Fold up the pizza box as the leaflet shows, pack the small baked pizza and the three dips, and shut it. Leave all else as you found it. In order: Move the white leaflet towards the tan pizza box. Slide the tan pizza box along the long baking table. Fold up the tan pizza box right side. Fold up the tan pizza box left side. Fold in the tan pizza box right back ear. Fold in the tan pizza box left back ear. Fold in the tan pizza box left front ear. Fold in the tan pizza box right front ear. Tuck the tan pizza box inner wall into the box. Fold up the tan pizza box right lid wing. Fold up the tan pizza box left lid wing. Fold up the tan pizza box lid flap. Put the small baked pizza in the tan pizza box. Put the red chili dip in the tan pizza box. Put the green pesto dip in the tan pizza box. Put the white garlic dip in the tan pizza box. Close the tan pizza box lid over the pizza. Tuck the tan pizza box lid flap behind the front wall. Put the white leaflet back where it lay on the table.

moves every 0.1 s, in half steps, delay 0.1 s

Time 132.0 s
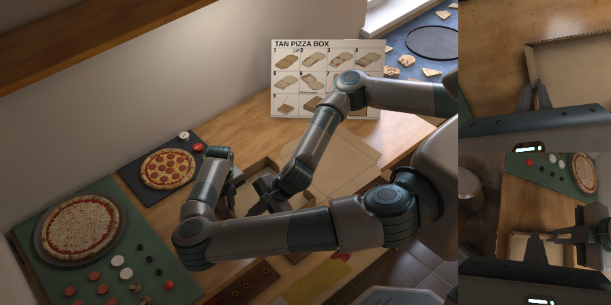C545 R484799473443582509455460580000e571728535 L470814492501600501581499558014e461730408

hold
hold
hold
hold
hold
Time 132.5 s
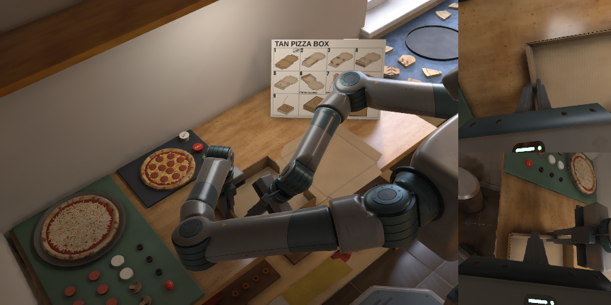C545 R484799473443581509455459580000e571728534 L470814491500600500581500558009e461730408

hold
hold
R521486518495498494500
R544478538491496488500
R565476559485494484500
R578486569483494480500
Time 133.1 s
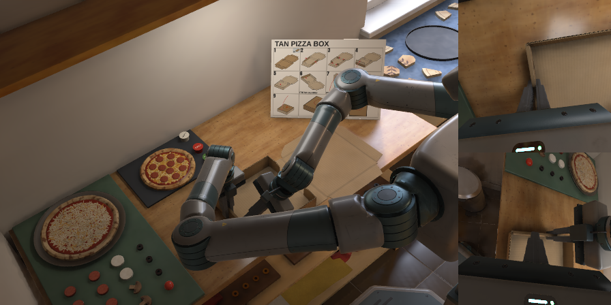C545 R486798475445583508454462580000e573727538 L470814491500600500581500558008e461730409

R585492574481494478500
R586500572481494478500
R573522563482496481500
R557546553485496484500e559522552
R546566542485496486500e550536537
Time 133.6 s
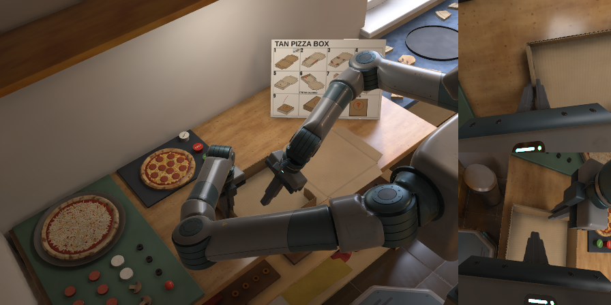C545 R501797489456590495446478581000e587725555 L470814491500600500581500558008e461730409

R538572539486496489500
R533566532487498490500
R527556528490498493500
R517548518
R511548508497500498500 L504506498500500500512
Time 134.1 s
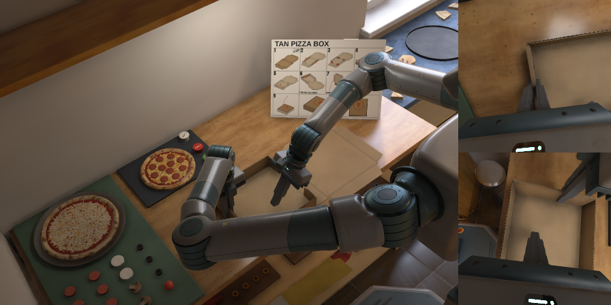C545 R508810496463592486443490582000e596732561 L470814491500600500581500558008e461730409

R506544502 L503506500
R503540500
R503526500
L500500500500500500490
L500500500500500500490
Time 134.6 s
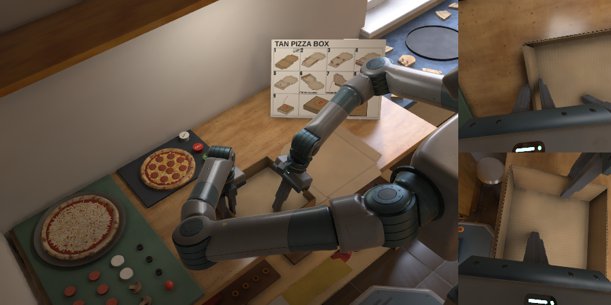C545 R509816498464592485443491582000e598737561 L470814492500600500581500558021e461730409

L500502500500500500490
L503502500500500500493
L503502500500500500493
L504502501500500500493
L506502502500500500495
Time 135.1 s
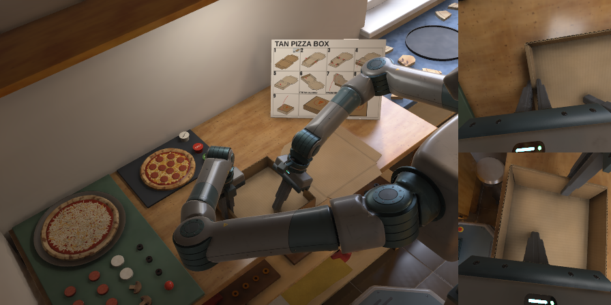C545 R509816498464592485443491582000e598737561 L470814491500600500581500559010e461730408

L506502502500500500495
L508502503501500498500
L508502503510500487500
L508502503515500476500
L508502503508500489500
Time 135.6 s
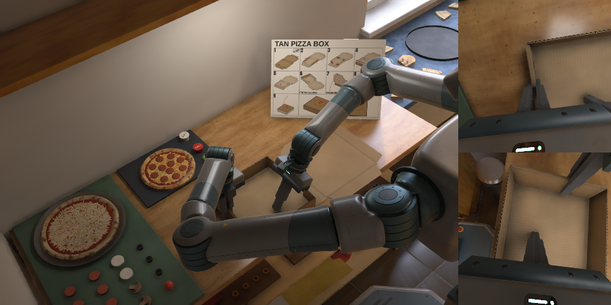C545 R509816498464592485443491582000e598737561 L469814491500600500581500559008e461731408

L509500504500500500500
L509500504502500497500
L509500504511500486500
L509500504507500490500
L509500504500500500500
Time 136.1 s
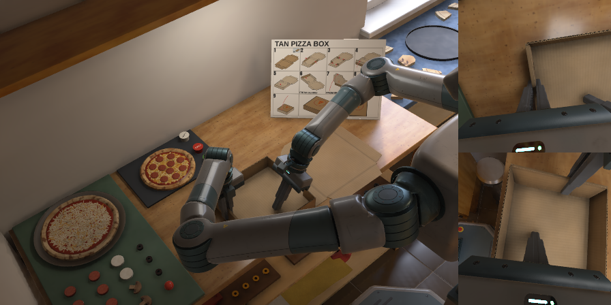C545 R509816498464592485443491582000e598737561 L470814491502600501581498559009e461731407

L508500503502500497500
L508500503510500487500
L508500503506500492500e499494492
R501514498 L506500502499500502500e500496510
R503494500 L506500502496500505500e500494517
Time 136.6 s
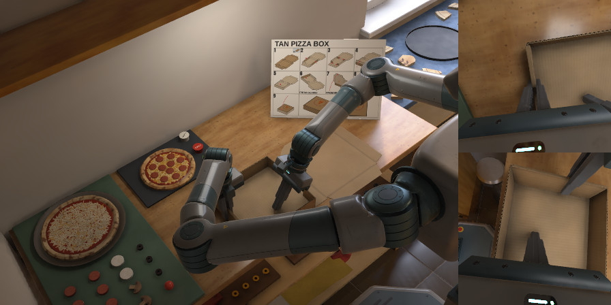C545 R509816498464592485443491582000e598737561 L470814491502600501581498559009e461731407

R503464500 Le500498510
R503424500
R500386493502500501500
R492392461508502509500e467430490
R478416426516504515500
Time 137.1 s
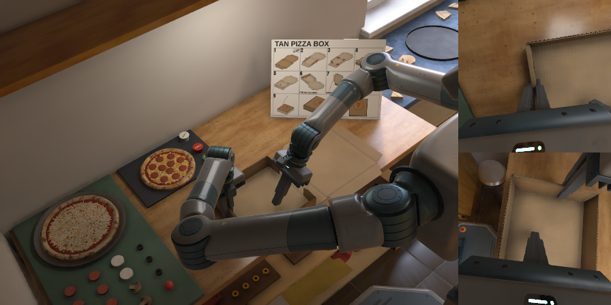C545 R509808498464592485443491582000e597731562 L470814491500600500581500559008e460730409

R456448402523506520500
R434468398525506524500
R409490411525506526500
R394504428524506525500
R398512443520506523500
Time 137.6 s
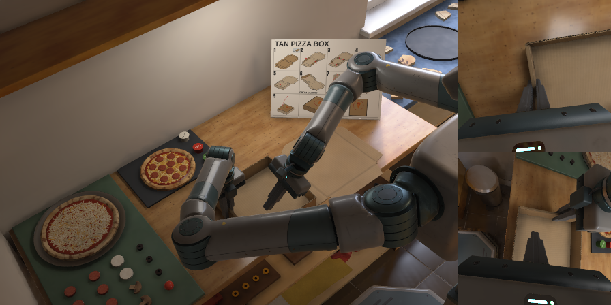C545 R500797482453588498448474581000e582725550 L470815491500600500581500559008e460730409

R414512458516504519500
R445508473510502513500
hold
R491500496
hold
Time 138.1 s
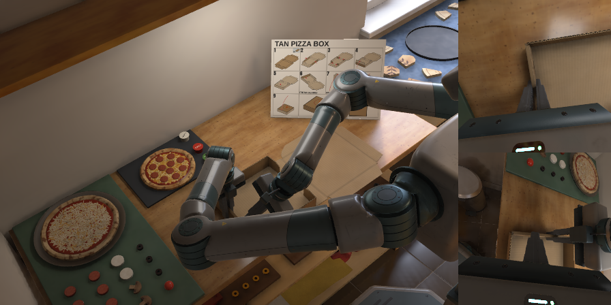C545 R484799473444582508454460579000e572728535 L470815491500600500581500559008e460730409

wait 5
R504498501
hold
hold
hold
R501510498 L503500500500500500507
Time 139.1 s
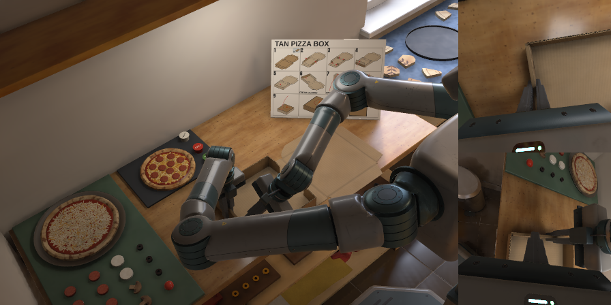C545 R484799473443582509454460579000e571728535 L470815491500600500581500559008e460730409

R501522498e499512494
R501532498e497518490
R501534498e499518492 L503500500500500500507
R501530498
R504530498
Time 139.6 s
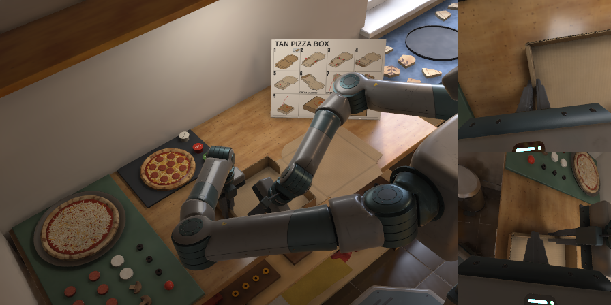C545 R484803473443581509454459579000e571730534 L470815491500600500581500558009e460730409

R504530498
L503500500498500499507
hold
hold
R503526500501500496500
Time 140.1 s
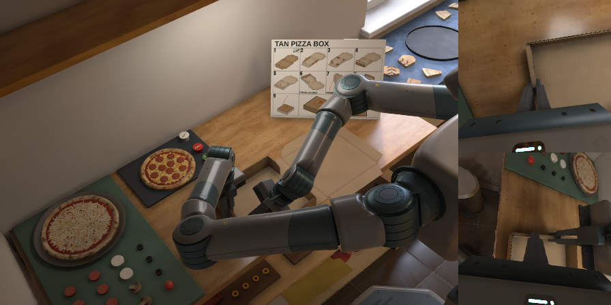C545 R484803473441580509455459579000e572731534 L470815491500600500581500558009e461730409

L503498500500500500521
hold
hold
hold
hold
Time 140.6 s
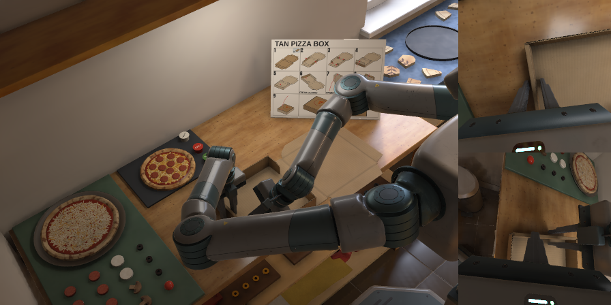C545 R484804473441580509455458579000e571731534 L470815491500600500581500558030e461730409

hold
hold
hold
hold
L498498499
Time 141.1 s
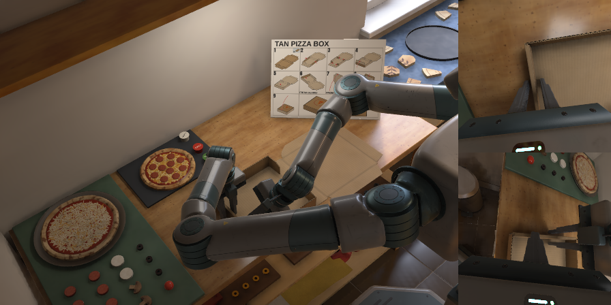C545 R484804473441580509455458579000e571731534 L470814491500600500581500559030e461730409

hold
hold
L500500500
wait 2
R503500500
R503474500 L502494501
R504456498 L503468500
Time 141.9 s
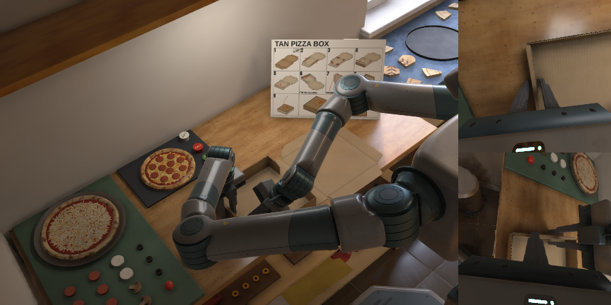C545 R484804473442581509455458579000e571731534 L470815491500600500581500559030e460730409

R509442502500500497515 L503438500
R542452524498500493500 L504422498
R578470549495500486520 L507424500501502498503
R603486570494500481500e559470587 L524442511505514496500
R615494579492498477515 L542460521510528493503
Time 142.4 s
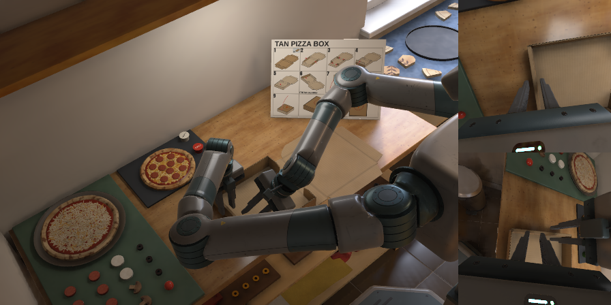C545 R488796476445583508453461579029e573725539 L470805491500600500581500558033e460726408

R621496581492498477500 L558472529514538491500
R624496581494498475514 L566476529516544489503
R624496581494500475500 L570478530517544488500
R624498581492500474514 L570478533518546489504
R624498581492500474500e592474577 L570478533518546489500
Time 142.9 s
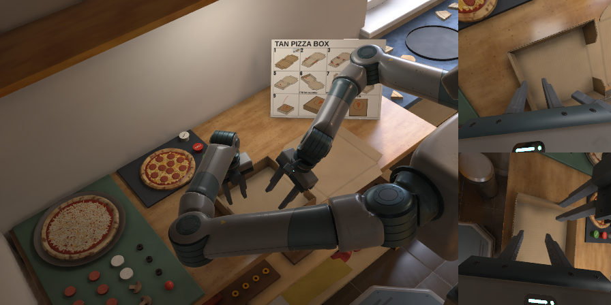C545 R511795492458591504447472580058e588720557 L480799496506599508592491537039e460725408

R624498581494498475508e594474571 L570478533518546489503
R628500576495498476500e596476565 L570478530518546489500
R630506570498500479500e595484559 L572478531518546489505
R633514563502502481500e590490550 L573482533518546489500
R635522557505502484500e589492547 L575486537520546490506
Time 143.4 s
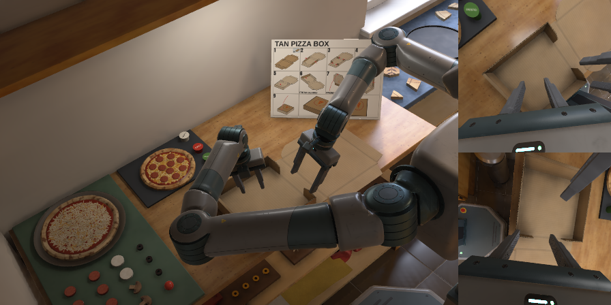C545 R534795507473596500444484581080e607716571 L493794503518597517598481505051e460725409

R637526554506502485500 L576490542522544491500e502514527
R637528551508500486503 L579492545524544491508
R638528549508500486500 L580498550528542493500
R637528548508500486500 L585504554528542496508
R637528548509502484500 L585508557530540497500
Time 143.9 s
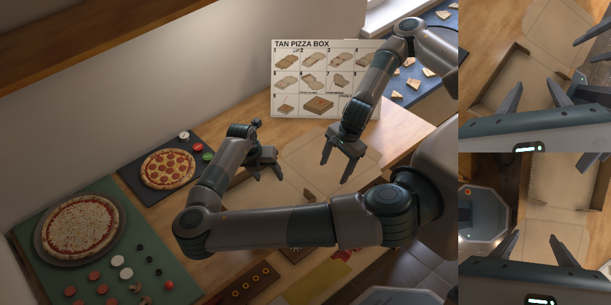C545 R560800518482598504443486581083e625715580 L507793511530593523593477472065e461729415

R634528548508502486500 L585508559530540497508
R619524542508502489500e587506518 L585510559532540497500
R598520533507500490500e570500513 L587510558532540497508
R563512520 L587510558532540497500
L587510558531540498508
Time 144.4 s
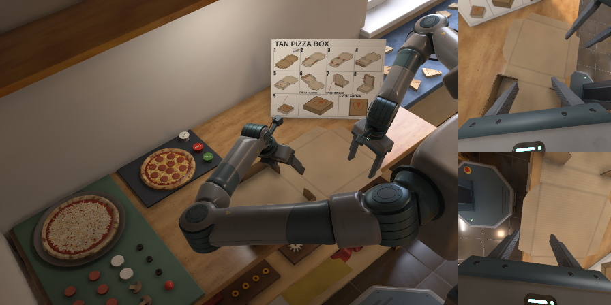C545 R585806528490599510442486580083e643717584 L524795523539586532581484444089e463736423

R513502502 L591516561530540497500
L596522565530538497503
L599540567524530498500e541552576
R503498500 L598554566518522499500
L587560558511512498500
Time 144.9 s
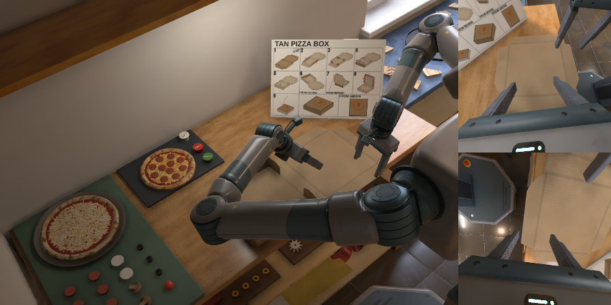C545 R589806529491599511442486580083e646716585 L542799536550579537563496422100e469745436

L569554545
L545536526503502500500
hold
hold
hold
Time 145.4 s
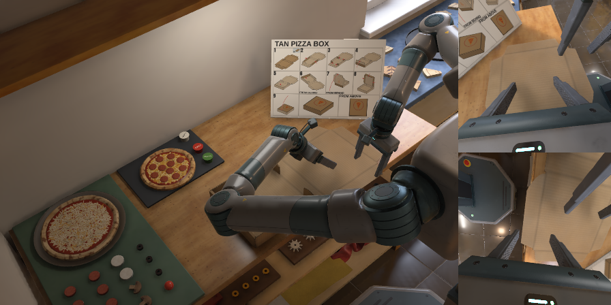C545 R589806529491599511442486580083e646716585 L554808544552577537559500419100e476752446

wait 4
R500498497
hold
hold
R500518497 L502508497
R500538497500502500500 L502520497
R501552498 L502534497
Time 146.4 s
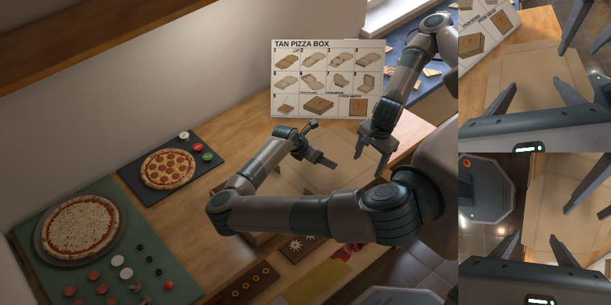C545 R589807529491599511442486580083e645717585 L554809544552577538559500419100e476753446

R500552500 L501542498
R500548500 L501546498
R499540502 L501546498
R493526510 L501534498
R487512518e498498499
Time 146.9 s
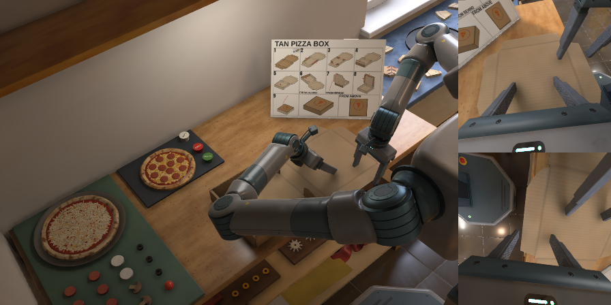C545 R588817529492599511443486581083e645725584 L555816545553576538559500419100e478757445

R486500519
R489490514
R494478511
R492466514
R488460519
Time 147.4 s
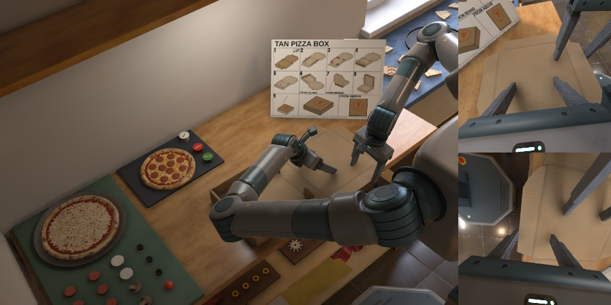C545 R587817531492599510442487581084e646724584 L555816545553575539559500419100e478757445

R483458522
R480458527502500501500
R476462532
R468470543502500501500
R463482552500502500500e503470502
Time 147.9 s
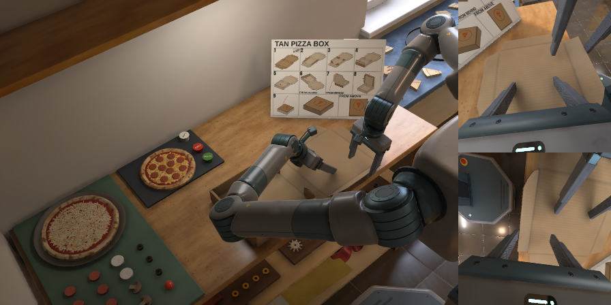C545 R585810534493599510442488580085e647718585 L555816545553575539559500419100e478757445

R458498559496502499500
R459518557492502494500
R464534551490500493500
R470544543492500494500
R480550530
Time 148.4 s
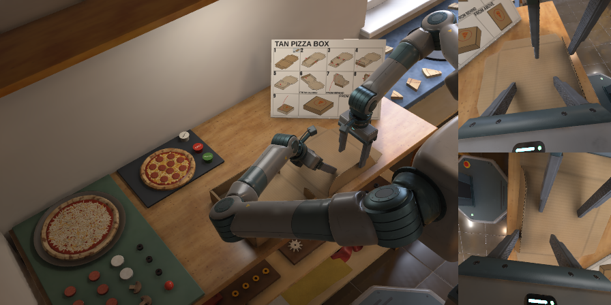C545 R578811544497600504441496581084e646715585 L555816545553575539559500419100e478758445

R487546520
R494534511
hold
hold
hold
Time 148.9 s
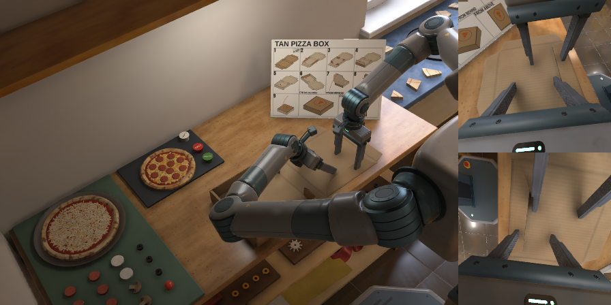C545 R576816546499600501442498581083e645719585 L555816545553575539559500419100e478758445

hold
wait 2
R499482504 L500530497
R499452504 L497530500
R499430504e508450503 L497530500496502505500
R496428509503500502515
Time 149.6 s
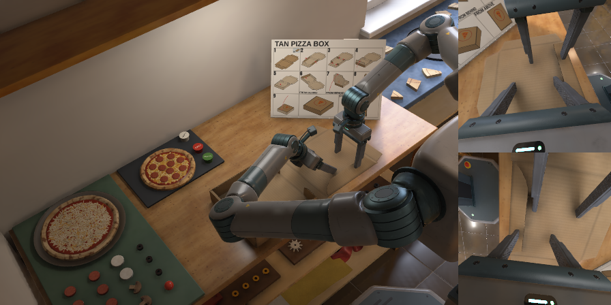C545 R576813546499600502442498581083e646718585 L555816545553575539559500419100e478758445

R479450534500500500500
R456472565497500498529
R439490587494500495500
R431498598494500495513
R429504601494498495500
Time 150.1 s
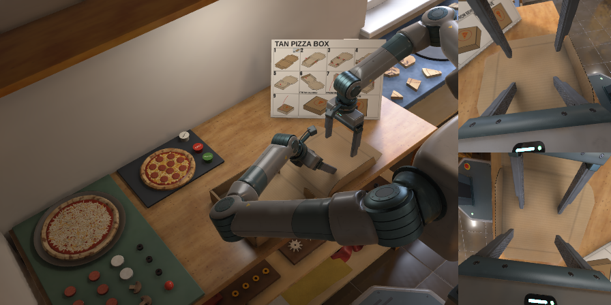C545 R569805556500600500442499581124e645711585 L555816545553575539559500419100e478757445

R429510601494498498503
R432530597
R441550585498500499500e441536485
R458560559e452540487
R478560533e470534490
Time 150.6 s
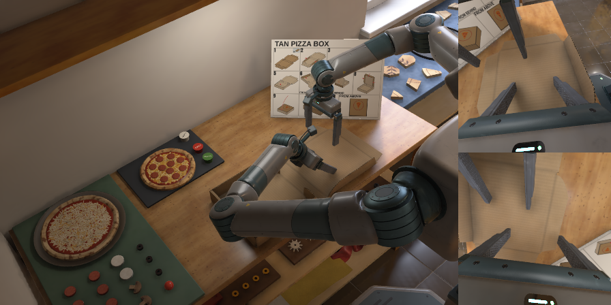C545 R556810574502600496441504581128e636715583 L554816545553575539559500419100e478757445

R492550511
R502538501
R511524488
R517512478
R517504478
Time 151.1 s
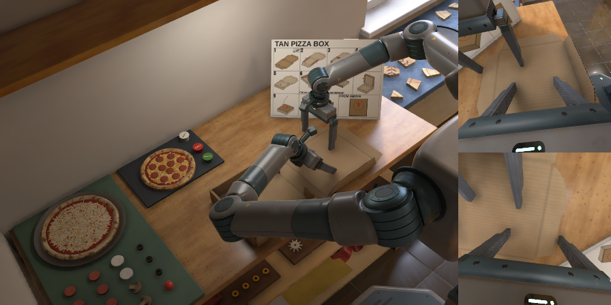C545 R555818576502600498441503581128e632720582 L554816545553575539559500419100e478757445

R512500484
R511490486
R511480486
R512472484
R512472484
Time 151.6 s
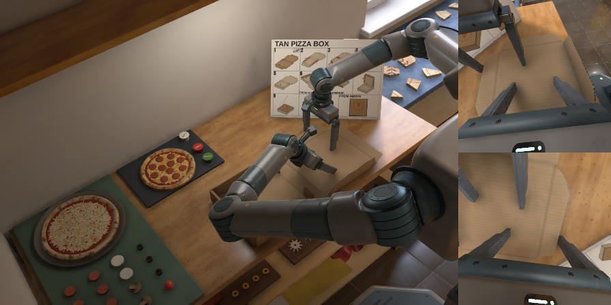C545 R555816575501600499441501581128e634719582 L555816545553575539559500419100e478757445

R501484496
R490498510
R487520518
R488534516
R501534498 L496530499
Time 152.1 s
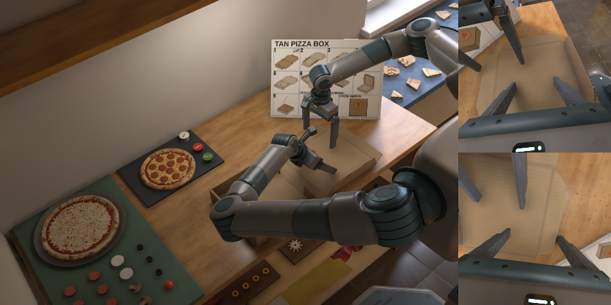C545 R555815576502600498441503581128e634718582 L555816545553575539559500419100e478757445

R511520486
R514504485
R511496488
R510486490
R511476488
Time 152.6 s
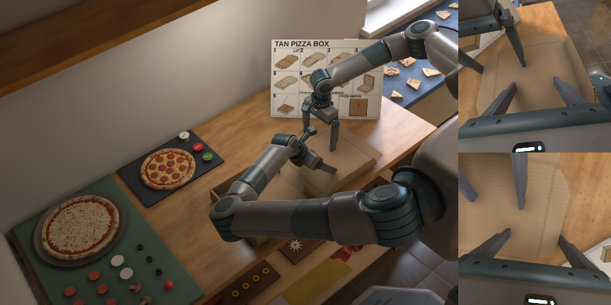C545 R555817575501600498441502581128e634720582 L555816545554575539559500419100e478757445

R512468484
R513466482
R516468479
R519470474e512474504
R528474463e516476505
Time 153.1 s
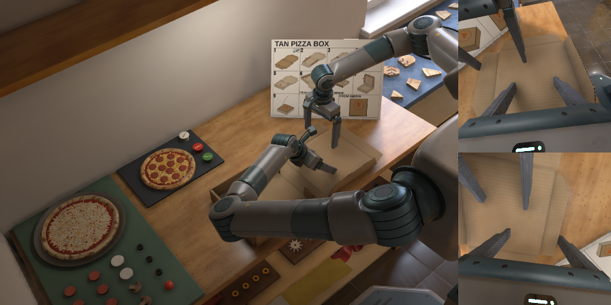C545 R556812573501600499441502581128e635717583 L555816545554575539559500419100e478757445

R537482450
R545496441
R547514438
R542532444
R536546452
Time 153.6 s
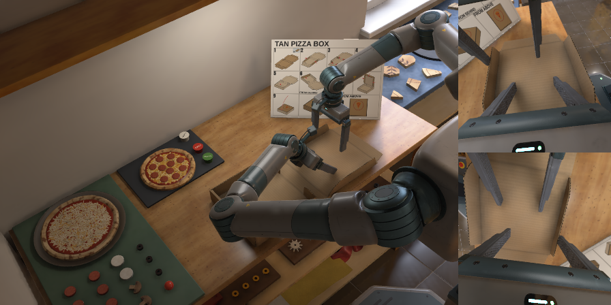C545 R563809565500600500441501581128e640713584 L555816545554575539559500419100e478758445

R528552463
R520550477
R511538488
hold
hold
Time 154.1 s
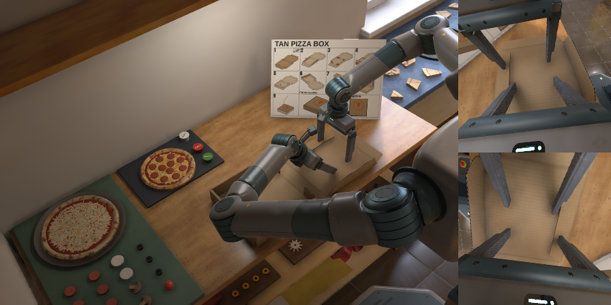C545 R566816560501600499441501581128e641718584 L555816545554575539559500419100e478758445

hold
hold
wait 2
R504476498 L501530498
R504444498 L504530498
R504422498 L507530498
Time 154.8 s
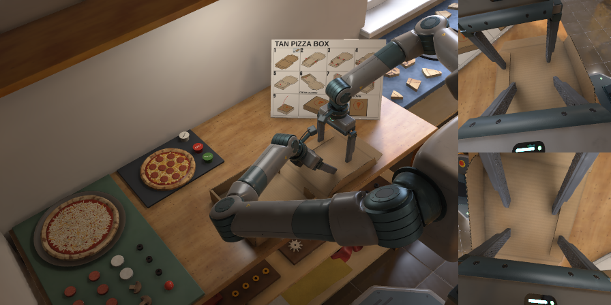C545 R567816560501600499441501581128e641718584 L555816545554575539559500419100e478758445

R504420498497502498500
R508444499497516498500e512466504
R510466503498530499500e513480502
R515486504498542499500e516490502
R516496505498546499500e518498503
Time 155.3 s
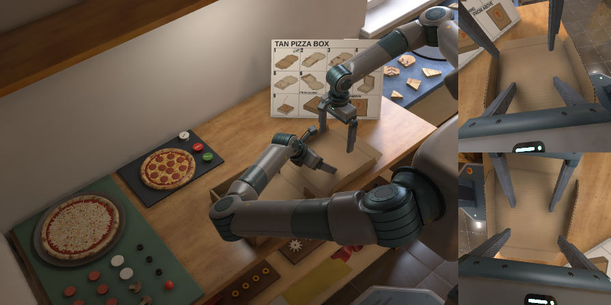C545 R567804559502600497446503584128e644710585 L555816545553576538559500419100e478757446

R516498505500548500500e516498502
R518500506500550500500e520500503
R518500506500550500500e520502503
R516500505499550502500e523502502
R516500505499550502500
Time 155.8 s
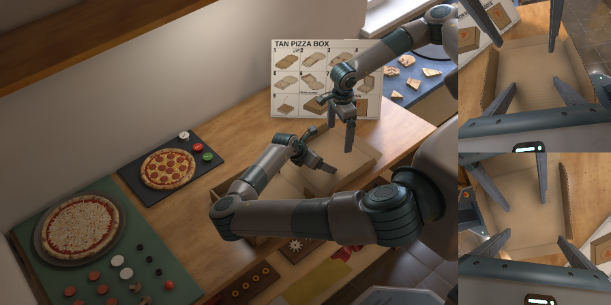C545 R571803560501600497477503597128e648710585 L555816545553576538559500419100e478757446

R516500505500550500500
R518498506500548500500
R516498505500548500500
R516500505500548500500
R518500506500550500500
